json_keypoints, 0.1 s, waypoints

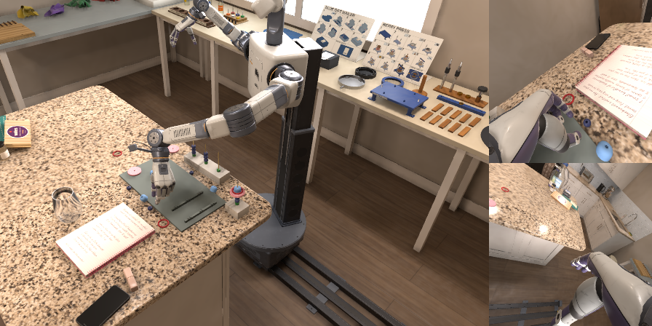R 339 -525 261, 0 0 -100, 100 0 0, 96, tips 15 -12 123, 21 106 124, 4 106 125, -13 107 122, -28 104 102. L 656 389 50, 27 2 -96, 12 -99 2, 16, tips 15 -25 124, 15 -69 126, 6 -44 74, -10 -41 66, -22 -39 59. Base. Camera 717 1505 1072, -27 -74 -62, -95 32 3
{"right": {"points": [338.8, -525.4, 380.8, 280.7, -525.5, 260.9, 396.7, -525.5, 260.8], "thumb": [14.9, -12.0, 123.1], "index": [21.1, 105.6, 124.2], "middle": [3.9, 106.3, 125.3], "ring": [-12.5, 106.7, 121.6], "little": [-28.1, 104.4, 102.2]}, "left": {"points": [624.3, 387.1, 166.1, 658.5, 371.2, 50.7, 654.0, 406.9, 50.1], "thumb": [14.9, -25.0, 124.5], "index": [15.1, -68.5, 125.8], "middle": [6.1, -43.5, 74.1], "ring": [-10.0, -40.6, 65.6], "little": [-21.8, -39.5, 59.2]}, "base": [0.0, 0.0, 0.000]}

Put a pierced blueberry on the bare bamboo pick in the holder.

{"right": {"points": [338.4, -525.4, 380.9, 280.4, -525.4, 260.9, 396.4, -525.4, 260.9]}, "left": {"points": [636.3, 387.0, 155.1, 670.4, 374.6, 39.4, 664.5, 409.3, 39.3], "thumb": [15.0, -25.0, 124.4], "index": [14.9, -68.7, 125.8], "middle": [5.9, -42.9, 73.3], "ring": [-10.1, -40.9, 65.1], "little": [-22.0, -39.5, 58.9]}, "base": [0.3, -0.3, 0.000]}
